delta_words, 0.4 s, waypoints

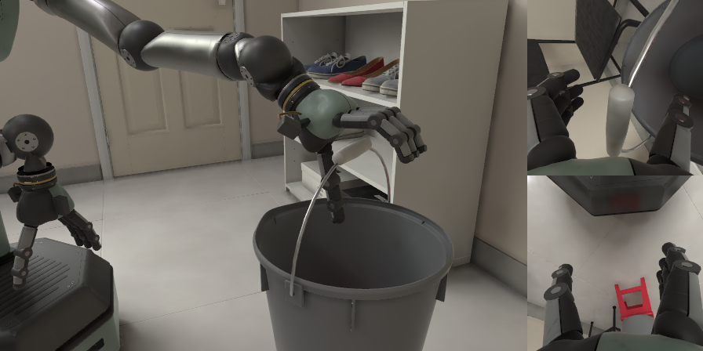R -401 395 682, 0 100 0, 44 0 90, 126, tips 0 -75 145, 23 74 147, 0 74 147, -23 74 147. L 146 195 515, 62 61 -49, -48 79 38, 126, tips 0 94 135, 23 -57 142, 0 -55 142, -23 -56 143. Camera 814, -1 34 94, 100 4 0

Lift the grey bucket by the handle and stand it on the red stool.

R right 0 tipaway 0 L left 5 up 49 away 4 tipaway 0t500497502i500491501m500491500r500491501
